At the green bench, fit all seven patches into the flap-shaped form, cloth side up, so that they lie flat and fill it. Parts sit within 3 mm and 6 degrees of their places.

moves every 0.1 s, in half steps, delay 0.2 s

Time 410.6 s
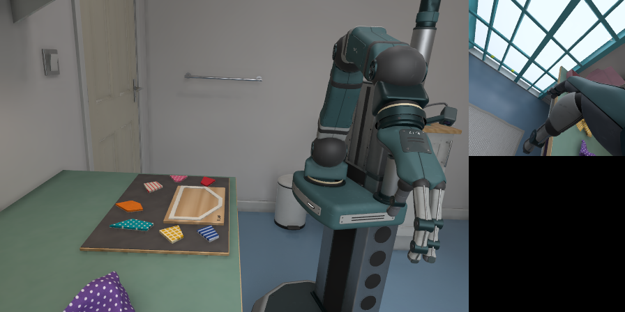C516 R561548343500600500486500401096t515488623i521606624m504606625e573487460

hold
Rm500498500
Ri498500500m500481499
Ri496500500m500456485
Ri495500500m501446462
Rm502461457
Ri498500500m502484470
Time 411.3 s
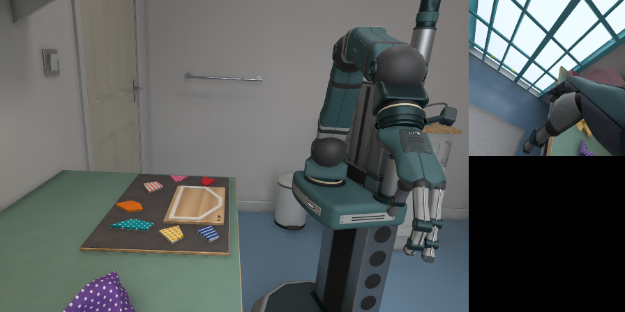C516 R560548343500600500486500401085t515488623i518605624m504571616e573487460

Rm501496488
Rm500499493
hold
Rm500500497
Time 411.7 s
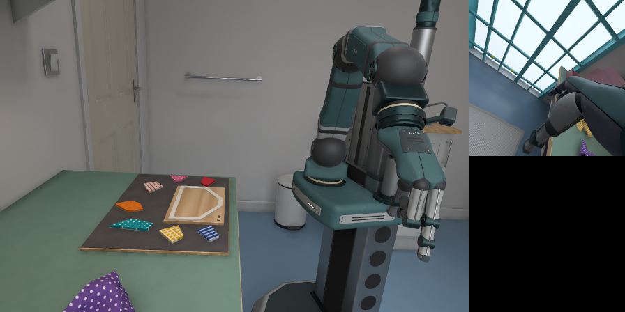C516 R560548343500600500486500401072t515488623i516605624m506544578e573487460

hold
Re500492498
Re500486498
Re500482498
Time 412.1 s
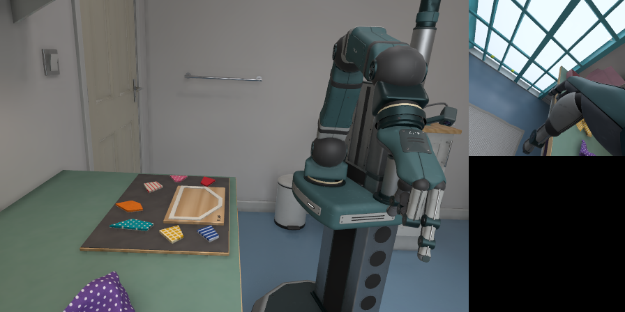C516 R560548343500600500486500401072t515488623i515606624m506544574e573487460

R500502500e500480498
Re499478496
Re499474496
Re499472496
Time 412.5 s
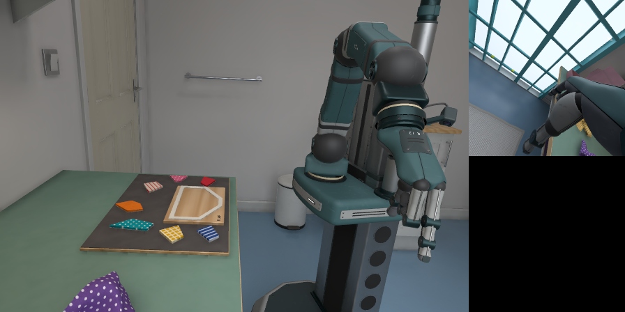C516 R561548343500600500486500401072t515488623i515606624m506544574e573483459

Re499468494
Re499466494
Re498464492
Re498464490
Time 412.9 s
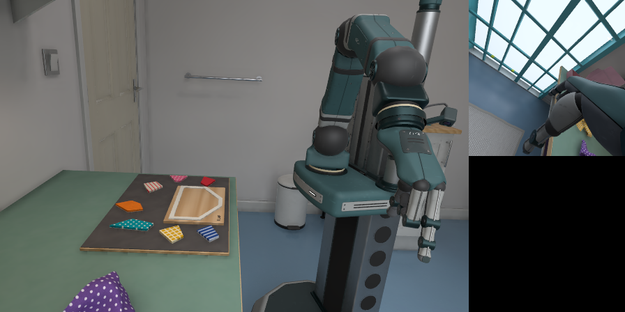C516 R561548343500600500486500401072t515488623i515606624m506544574e573476458

Re498464490
Re498464490
Re497464488
Re497464488
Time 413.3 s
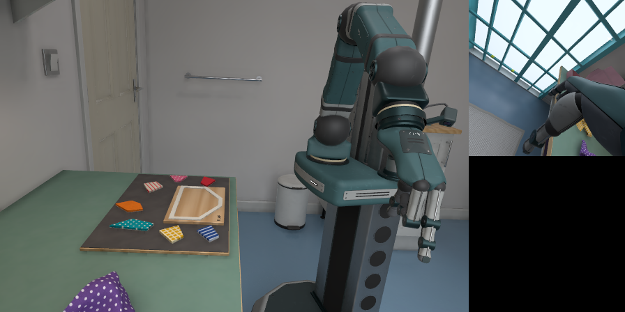C516 R561548343500600500486500401072t515488623i515606624m506544574e572469456

Re497464486
Re497464486
Re497464486
Re497466484
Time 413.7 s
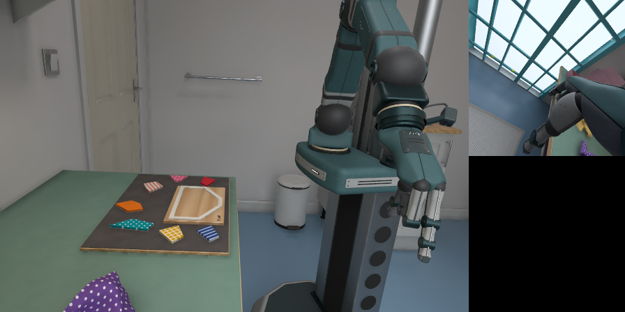C516 R561548343500600500486500401072t515488623i515606624m506544574e572461453

Re497466484
Re497466484
Re499468484
Re497470484
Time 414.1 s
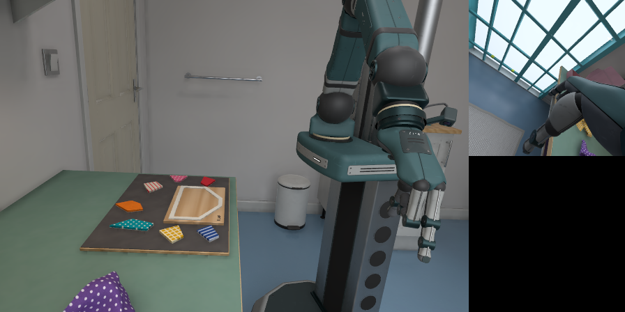C516 R561548343500600500486500401072t515488623i515606624m506544574e572454450

Re499470484
Re498470482
Re497474484
Re497480488
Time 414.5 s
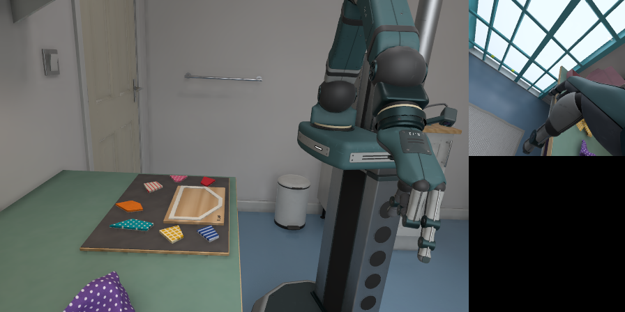C516 R561548343500600500486500401072t515488623i515606624m506544574e571448446

Re498484490
R500498502e498486492
Re499488494
hold
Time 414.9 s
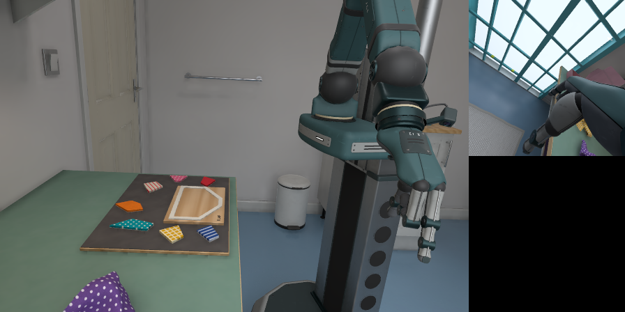C516 R561548343500600500486500401072t515488623i515606624m506544574e571444444

Re500494498
hold
hold
hold
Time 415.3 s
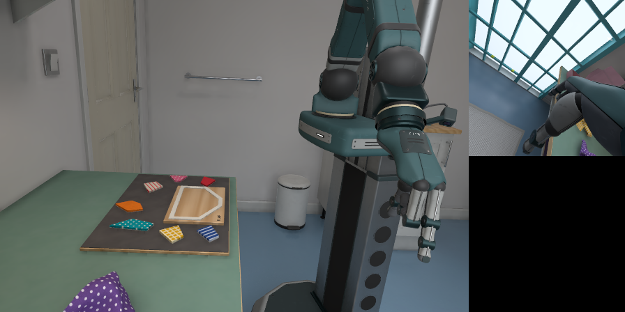C516 R561548343500600500486500401072t515488623i515606624m506544574e571443443

hold
R486502519500504500500t500508502i500493502
R468508542500508500500t500512501i500489501
R448516571500512500500t500512501i500487501
R434524594500516500500t500510498i500489495
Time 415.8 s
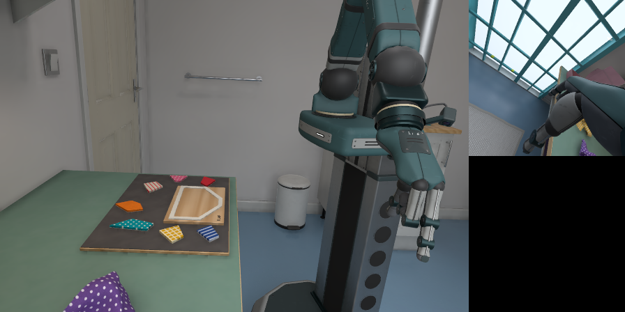C516 R559549346500600500484500401065t515492624i516601625m506544574e570442445

R425526606502520500500t500509493i500488487
R421526607502522500500t500511485i500494492
R419526607502522500500t500505492i500497492
R419528607502524500500t500503493i500498495
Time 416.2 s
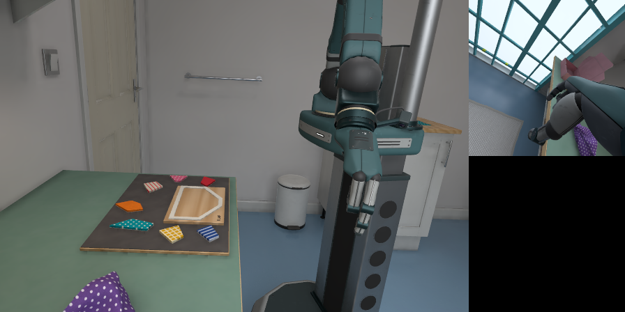C516 R545554365501600500472500404041t516508620i516583617m506544574e565437453

R419528607502526500500t500502498i500497498
R419526607502526500500t500507497i500494499m500500498
R417526608502528500500t500501498i500500499m500499500
R417526608502530500500
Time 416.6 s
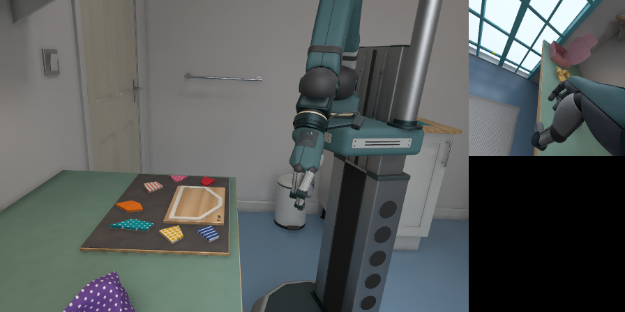C516 R530559387501600500456501410033t516513611i516580612m506544574e559434460

R417528610502532500500m500500501
R415528610500532500500
R415526610500534502500
R416526612502534500500
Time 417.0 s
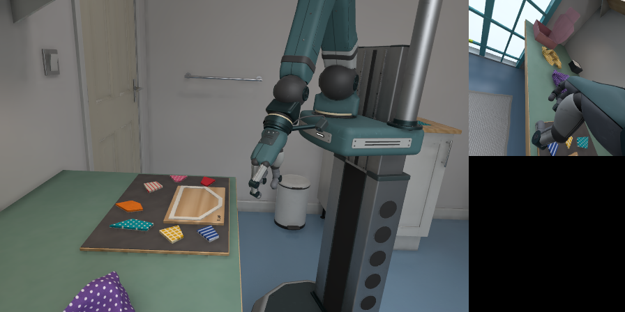C516 R514565408502600500437502422033t516514610i516580611m506543574e551434465

R416528612502536500500
R416528612502536500500
R416528614502536500500
R418528614502536502500
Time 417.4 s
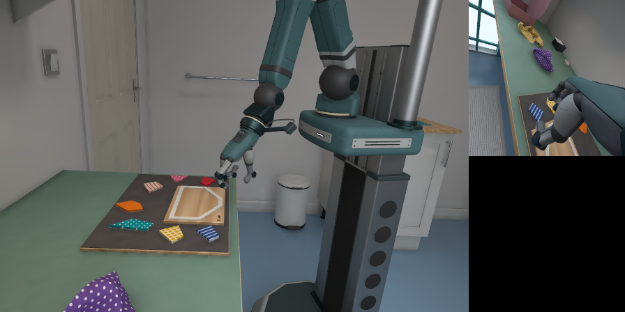C516 R498571430503600500420502440033t516514610i516580611m506543574e541436471

R419526609500534502500
R426524602502530502500
R441518580502524500500
R461512555500516500500
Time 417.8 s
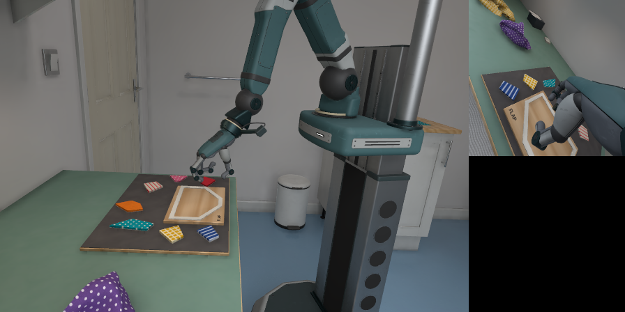C516 R482576451503600499408502461033t516514610i516580611m506544574e531440478

R480506531
hold
hold
hold
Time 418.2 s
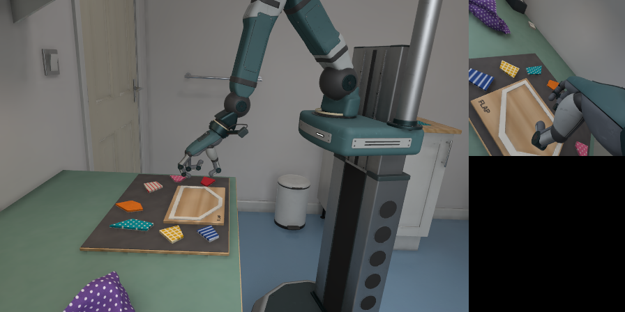C516 R476578460503600499404503470033t516514610i516580611m506544574e527441481

R498500502500500500500
hold
R498500500
R498498500
hold
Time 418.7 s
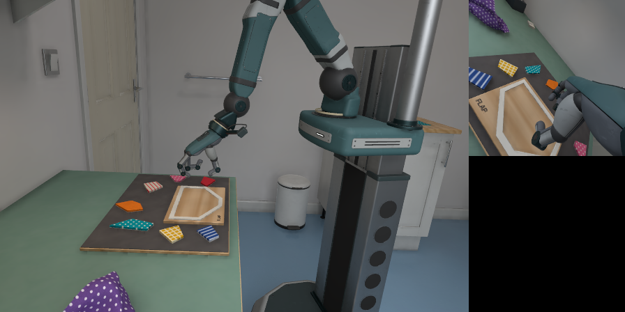C516 R476578461503600500404503471033t516514610i516580611m506544574e527442482

hold
hold
R494508481500496500500
R487518458500490500500
R478532427500484498500
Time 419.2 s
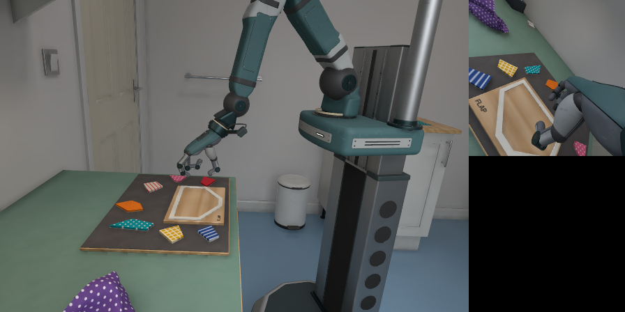C516 R475578460503600500405503470033t516514610i516580611m506544574e527442481

R473540402500482498500
R470544390500480498500
R472544387500480498500
R473540391500482500500
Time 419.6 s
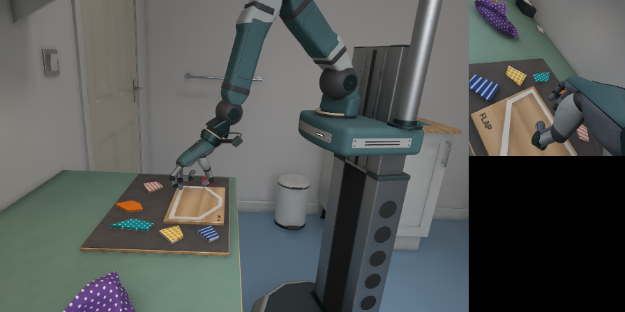C516 R470585444504600500409504460033t516514610i516580611m506544574e521451471

R474538399500484500500
R481530422500488500500
R489518447
R497506474498498500500
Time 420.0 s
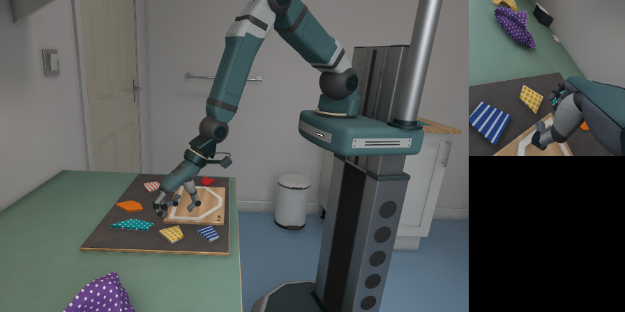C516 R465594423505600502414506449033t516514610i516580611m506544574e518461460

R500502490
hold
hold
hold
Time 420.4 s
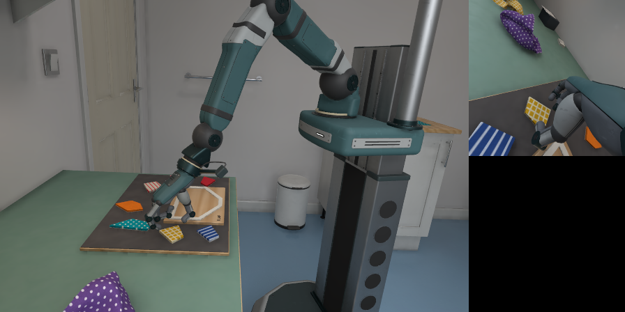C516 R464595418505600502415505447033t516514610i516580611m506544574e517463458

hold
hold
R502500500
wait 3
R500508500
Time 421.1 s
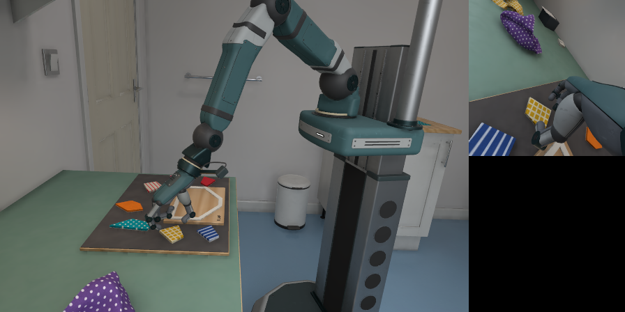C516 R464595418505600501415505447033t516514610i516580611m506544574e518463458

R502518500
R502522500
R500520500
R498514500
R500512500
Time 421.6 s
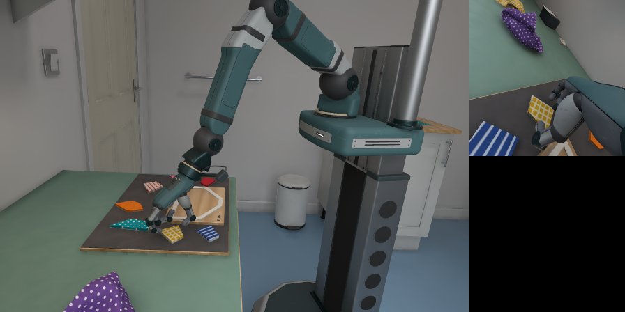C516 R464599418505600501415505447033t516514610i516580611m506544574e516466457

hold
Rt501504497i501495497
R500500502499500504500
R500502502495500507500t500504498
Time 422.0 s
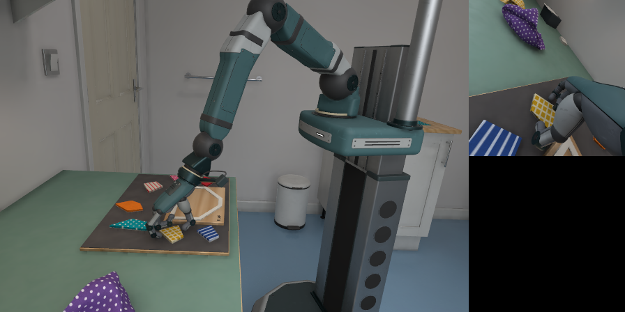C516 R464601418505600501415505447033t516514609i516580610m506544574e516467457

R500502502t500506499i500495499
R500504502i500495500
Rt500502500i500498500
Rt500504499i501495499m500500499
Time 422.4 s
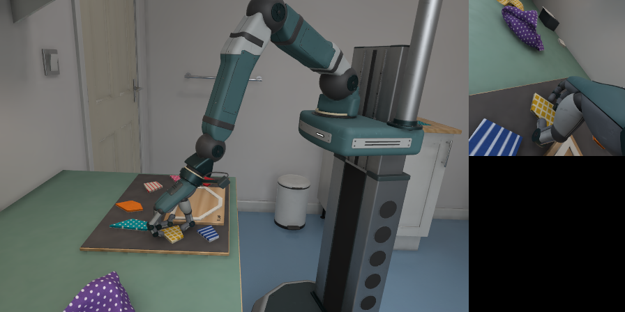C516 R464601418502600499415501447025t516519607i516574608m506544574e515468457

Rt501509497i502489496m500500497
Rt501514496i503485494
Rm500500497
R500502500t500515496i502485494m500500497
Rm500500497
R500502502493512495500m500500497
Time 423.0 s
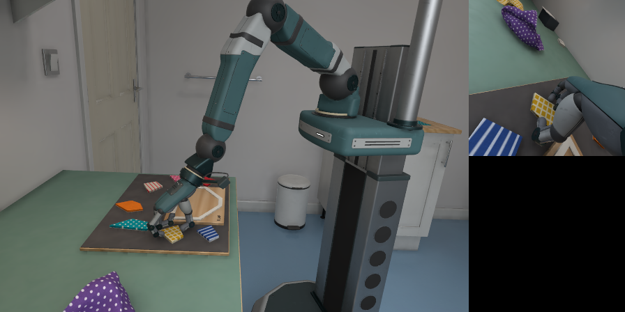C516 R464601418502600499415501447025t517519607i517574608m506544570e515468457

R498502502484526491500
R498502502479532490500m500500497
R500502502478532492500
R501502504478530492500m500500497
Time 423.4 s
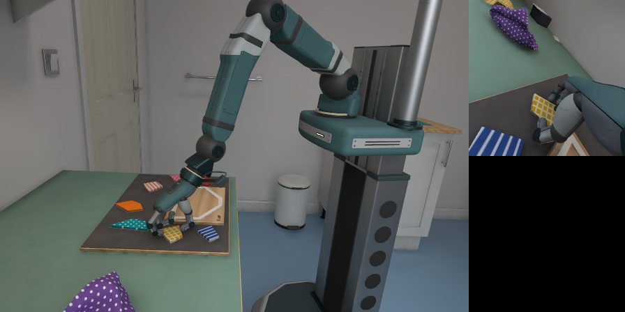C516 R464601418506599490408501460025t516519607i517574608m506544567e515468457

R501502504478530492500
R501504504478528494500
R501502504479526496500m500501498
R500496502485516497500
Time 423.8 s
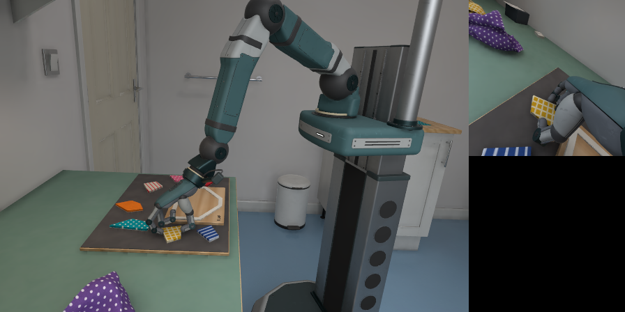C516 R464601418507596473402501480024t515520607i517574608m506544564e514469458

R500488500
R500480500
R501476504500500500500
R500470520500504500500
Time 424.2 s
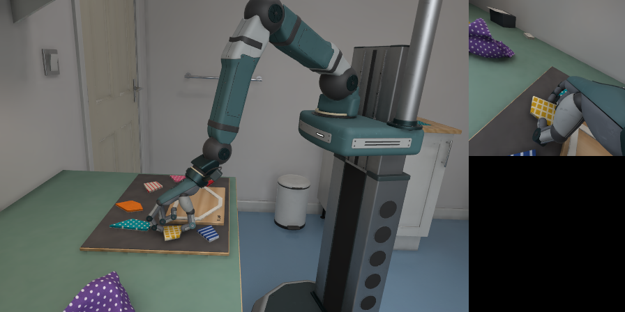C516 R464599418506594467401501487025t516519607i517574608m506545562e515467459

R503468544498510500500
R506466576498516500500
R509472600498520498500
R509486610498524498500
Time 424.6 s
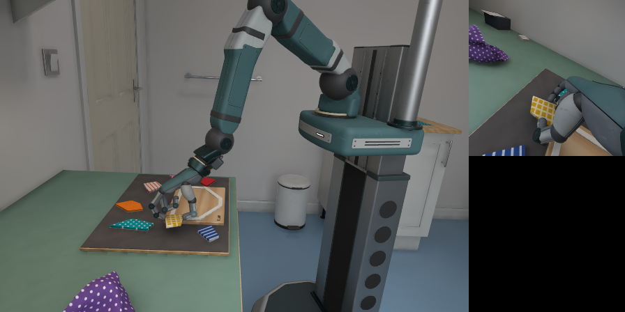C516 R465592427503594465400501493025t516519607i517574608m506545562e516460464

R509500610498526500500
R507514591498522500500
R504520567498516500500
R502518540500510500500
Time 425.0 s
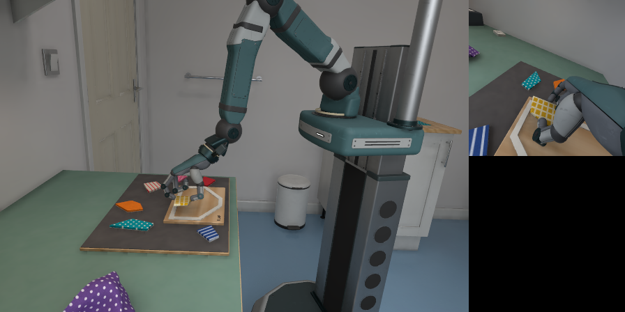C516 R467591448497593463401501510025t516519607i517574608m506545562e514457474

R501510522
hold
hold
hold
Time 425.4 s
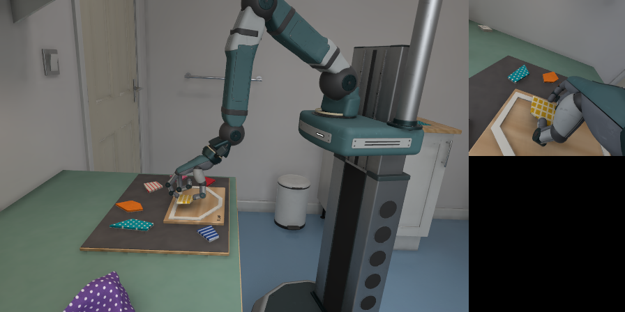C516 R467594453496593463401501514025t516519607i517574608m506545562e512459476

R502504500498502500500
R504508499
R502510500498502500500
R500510500
R500512500
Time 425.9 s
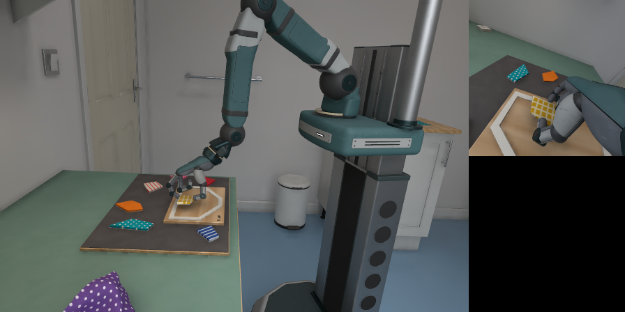C516 R467595453495593462401501515025t516519607i517574608m506545562e511460476

R500514500
R500514500
R500510500
Rt502515495
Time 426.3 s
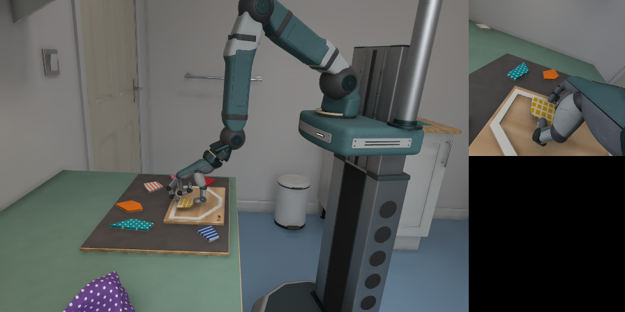C516 R467598453495592462401501516025t516519607i517574608m506545562e509463476

hold
hold
R498500498
Rt501511496i502489496
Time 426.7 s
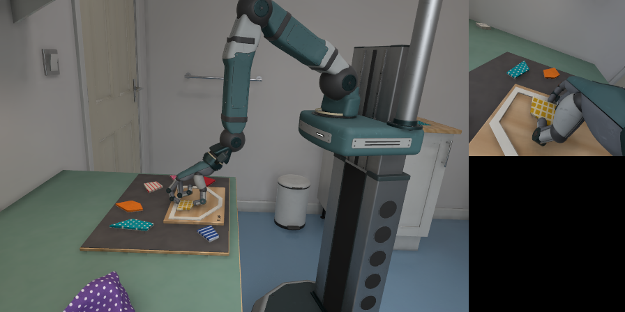C516 R467598453495592462401501516025t517519607i517574608m506545562e509463475

R498500498t500504499i500496499
Rt500499500i500501500
Rt499497500i500503500
Rt499497500i500503500
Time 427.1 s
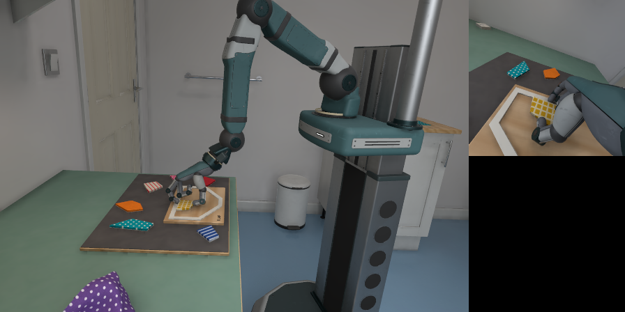C516 R467598453495592462401501516025t517519607i516574608m506545562e509463475

Rm500499504
Rm500498507
Rm500498507
R500498500m500500506
